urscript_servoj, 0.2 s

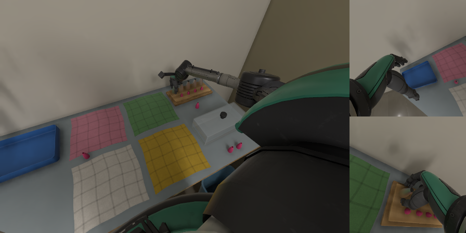R joints 54 48 -62 57 46 -44 40, 616 -441 51, 0 -1 -100, 93 -36 1, 38, tips 15 20 125, 24 74 126, 6 73 125, -10 41 66, -21 39 59. L joints 54 26 -14 102 30 -109 18, 546 240 376, 0 0 -100, -100 0 0, 96, tips 15 12 123, 21 -106 124, 4 -106 125, -13 -107 122, -28 -104 102. Torso joints 359. Base. Head -36 49. Camera 76 -46 592, 52 -38 -77, -58 -81 2
servoj([0.9342, 0.8310, -1.0854, 0.9935, 0.8012, -0.7593, 0.6943]) # right
rq_move(154) # right
set_thumb([0.015, 0.020, 0.125]) # right
set_index([0.024, 0.074, 0.126]) # right
set_middle([0.006, 0.073, 0.125]) # right
set_ring([-0.010, 0.041, 0.066]) # right
set_little([-0.021, 0.039, 0.059]) # right
servoj([0.9363, 0.4509, -0.2402, 1.7749, 0.5217, -1.9036, 0.3207]) # left
rq_move(0) # left
set_thumb([0.015, 0.012, 0.123]) # left
set_index([0.021, -0.106, 0.124]) # left
set_middle([0.004, -0.106, 0.125]) # left
set_ring([-0.013, -0.107, 0.122]) # left
set_little([-0.028, -0.104, 0.102]) # left
set_torso([0.359])
set_base([0.000, 0.000, 0.0000])
set_head([-0.6208, 0.8484])

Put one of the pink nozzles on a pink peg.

servoj([0.9473, 0.8669, -1.0726, 1.0559, 0.8073, -0.8066, 0.6985]) # right
rq_move(152) # right
set_thumb([0.015, 0.021, 0.125]) # right
set_middle([0.006, 0.074, 0.125]) # right
set_ring([-0.010, 0.040, 0.066]) # right
set_base([0.000, 0.000, 0.0001])
